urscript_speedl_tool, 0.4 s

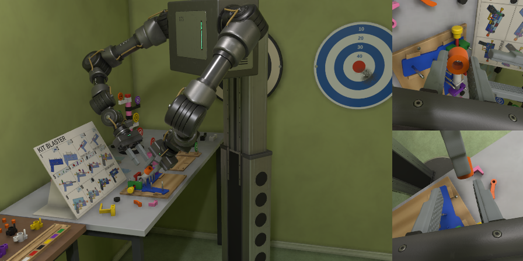R -229 554 1690, 56 74 -37, -60 5 -80, 41. L -192 579 1650, -59 71 39, -59 -71 39, 26. Base. Camera 716, -1 25 97, 100 3 0

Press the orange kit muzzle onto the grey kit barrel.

speedl(in_tool([0.019, 0.024, 0.003, 0.01, 0.09, -0.14]), a=5) # right
rq_move(159) # right
speedl(in_tool([0.000, 0.000, 0.000, 0.00, 0.00, 0.00]), a=5) # left
rq_move(212) # left
set_base([0.000, 0.000, 0.000])
